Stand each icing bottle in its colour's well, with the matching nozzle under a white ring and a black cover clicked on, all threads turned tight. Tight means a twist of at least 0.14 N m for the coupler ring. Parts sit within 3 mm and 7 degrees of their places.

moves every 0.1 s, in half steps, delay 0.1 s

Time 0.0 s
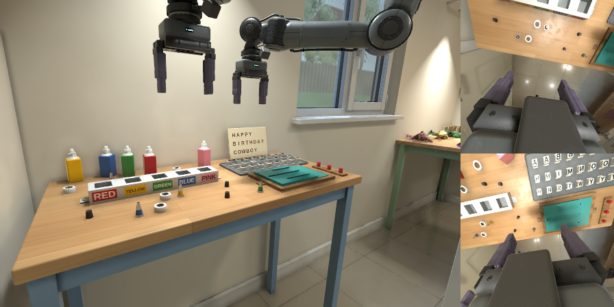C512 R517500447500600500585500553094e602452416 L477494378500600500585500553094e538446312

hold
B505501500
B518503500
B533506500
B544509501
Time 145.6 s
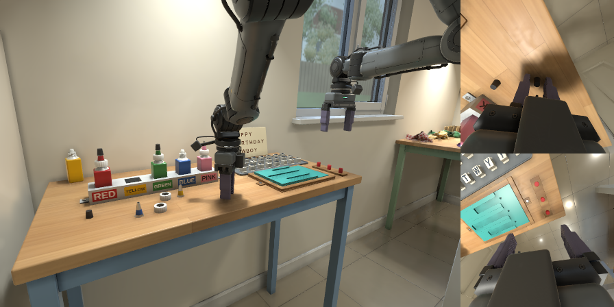C512 R597522461500600500595500532094e623465374 L500564403500600499478499403030e513460329

hold
hold
hold
hold
L500500500500500500478
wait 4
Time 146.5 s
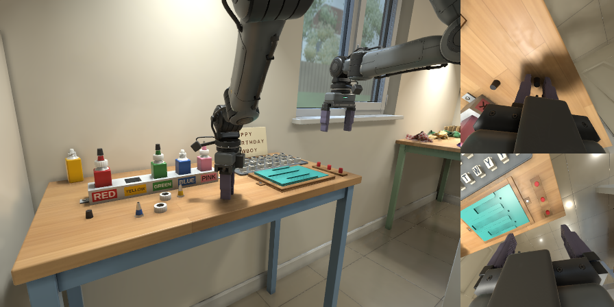C512 R597523461500600500595500532094e623465374 L500564403500600500478500403019e514460329

hold
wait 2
L500484500500490500500
L499456501500476500500e522484489
L494426508500454500500
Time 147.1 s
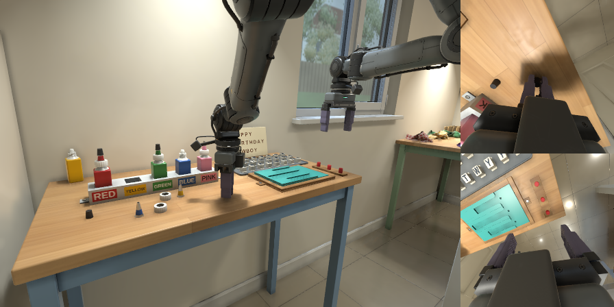C512 R597523461500600500595500532094e623465374 L500562404500600500481500402014e514460329

L486402520501428501500
L481402533500420500500
L476422542499428499500
L471436552499436499500
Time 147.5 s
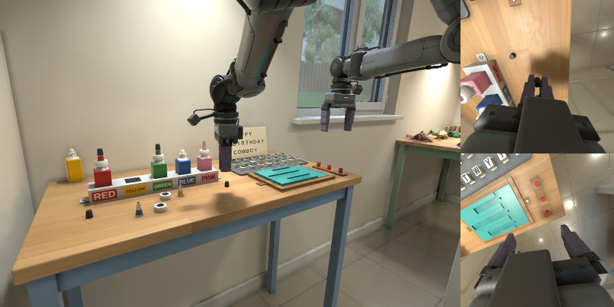C512 R597523461500600500595500532094e623465374 L497543408500600501528501404014e514458328

L461448564497430500500
L447456582497418500500e340540594
L443464590499418499500e408526589
L451472583500426500500e445522583
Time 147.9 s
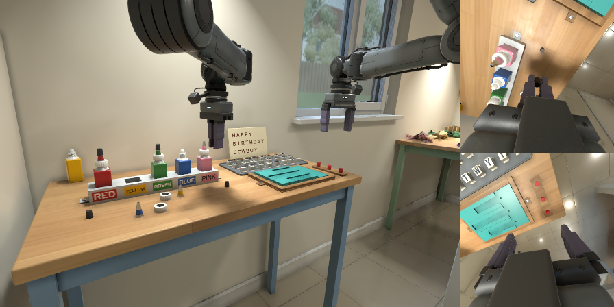C512 R597523461500600500595500532094e623465374 L488531422500600500575500434014e479469342

L462484566500442500500e473516564
L470496545500460500500e505512539
L484504525500476500500e517510517
L495506510e512504505
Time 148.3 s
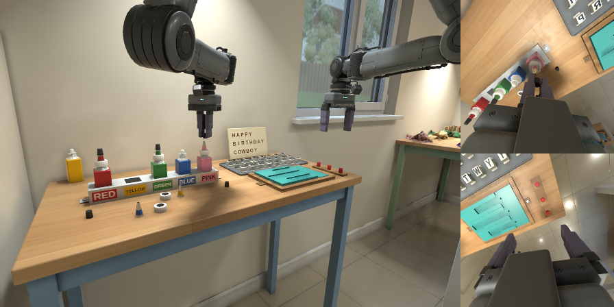C512 R597522461500600500595500532094e623465374 L480527437500600500596500474014e472473356

L499506501
hold
hold
hold
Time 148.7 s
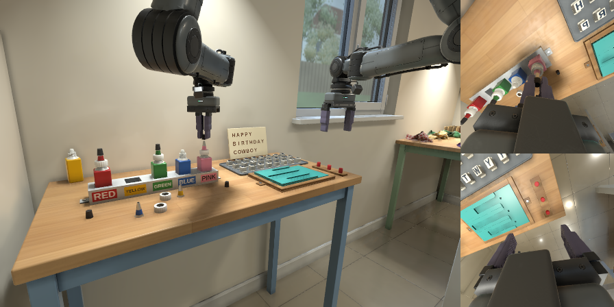C512 R597523461500600500595500532094e623465374 L479528438500600500597500477014e475474357

L500512500
L500522500
L503522500
L500516500
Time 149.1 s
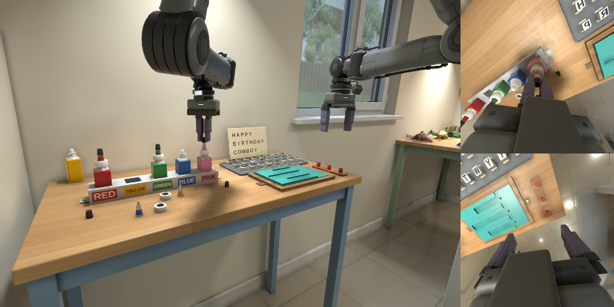C512 R597522461500600500595500532094e623465374 L479531438500600500597500477014e478474357

L497516500
L500518500
L501520499
L501526499
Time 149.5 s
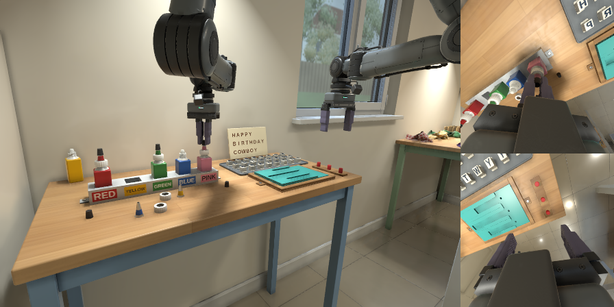C512 R597523461500600500595500532094e623465374 L479533438500600500597500478014e483475357

hold
hold
L500504500
L499492499
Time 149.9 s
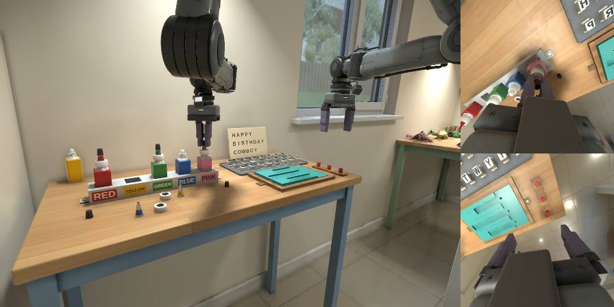C512 R597523461500600500595500532094e623465374 L479534439500600500597500477015e486475357

L501490499
L500494500
hold
hold
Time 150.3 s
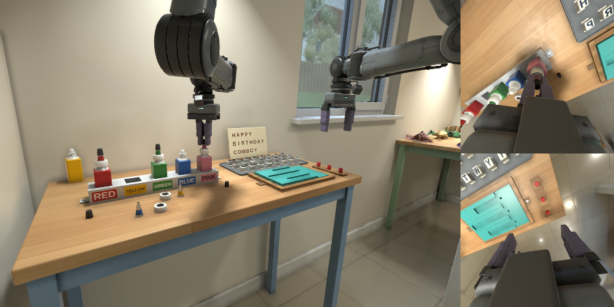C512 R597522461500600500595500532094e623465374 L479533438500600500597500477015e483475357

L500498500500500500540
L500498500500500500540
L500500500500500500540
L500500500500500500540
L500500500500500500540
L500500500500500500531
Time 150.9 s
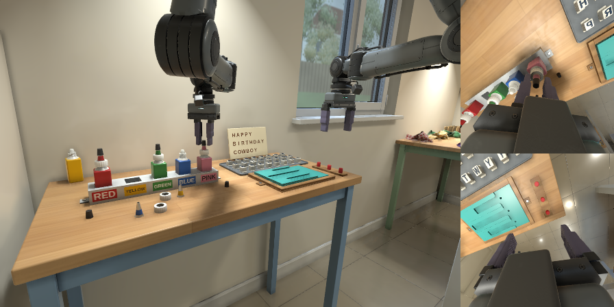C512 R597522461500600500595500532094e623465374 L479533438500600500597500477034e483475357

L500500500
hold
L499496501
L499476501500498500500
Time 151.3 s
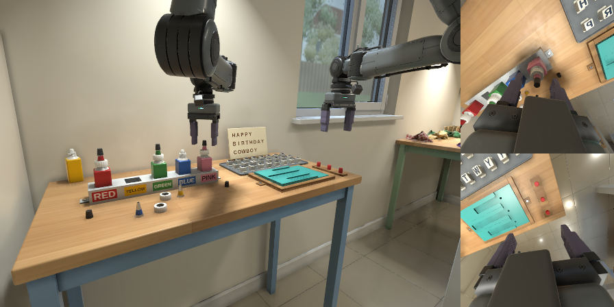C512 R597522461500600500595500532094e623465374 L479533438500600500597500477058e483475357

L492458499501496501500
L465464496503490500500e463492495
L438480496506482498500e513500491
L408494496509474498500e558510496
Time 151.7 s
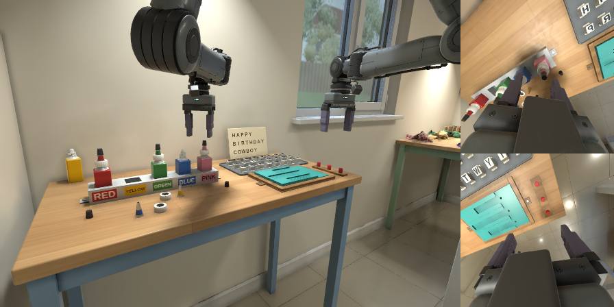C512 R597523461500600500595500532094e623465374 L474526438500600502599500483058e474473356

L386504492508468501500e571516517
L377508491508466501500e564518542
L374508494510468502500e557518564
L374508494510468502500e547514581
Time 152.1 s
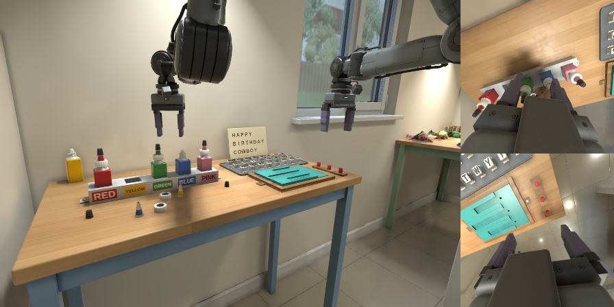C512 R597523461500600500595500532094e623465374 L449526437500600509600500508058e488477361

L374508491508466503500e524508594
L374508491508466503500e501502603
L373508492508468506500e485496610
L373508492508468506500
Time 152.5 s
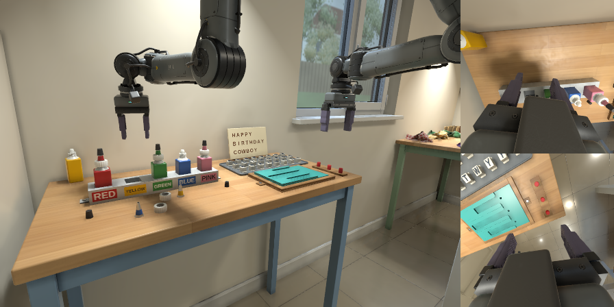C512 R597522461500600500595500532094e623465374 L421528434495599516595499532058e494479381

L373508492508466506500
L373508492508466506500
L376508492507468507500
L386508494507470507500
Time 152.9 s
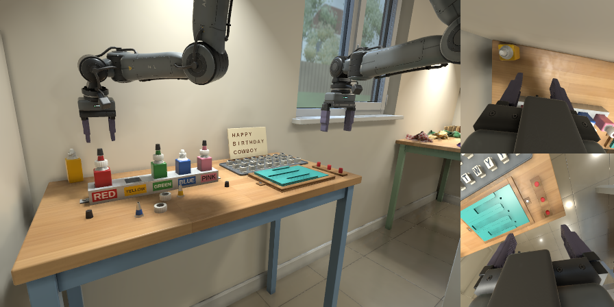C512 R597522461500600500595500532094e623465374 L393531432488597520583499555058e485474405

L403508495505474506500
L427508496504480504500
L449510497502486506500
L473508500
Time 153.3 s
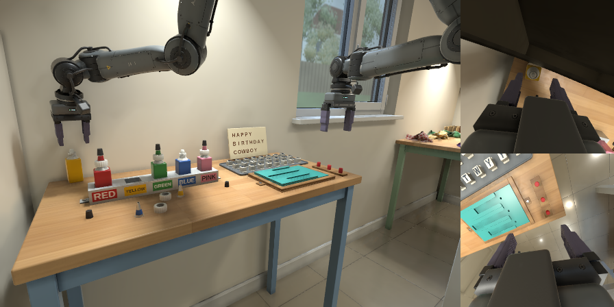C512 R597523461500600500595500532094e623465374 L374533431481596521572499569058e471467416

L491504502
L497502500
hold
hold
L501528501500504500500e494494508
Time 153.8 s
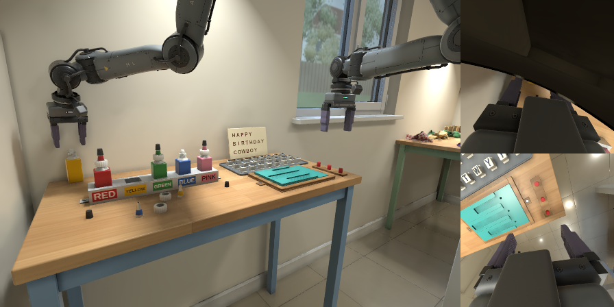C512 R597523461500600500595500532094e623465374 L372534431479596521571500570058e469465417

L500556500500508500500
L500568500
L499568499
L501552501
